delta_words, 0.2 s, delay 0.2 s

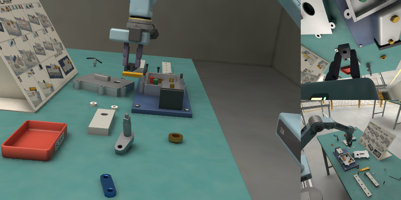R -24 202 930, -4 99 -13, 97 0 -25, 23. Base. Camera 317, 3 31 95, 100 -8 0

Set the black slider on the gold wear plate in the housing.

R right 77 down 2 away 57 ccw 8 close 10 B500500500
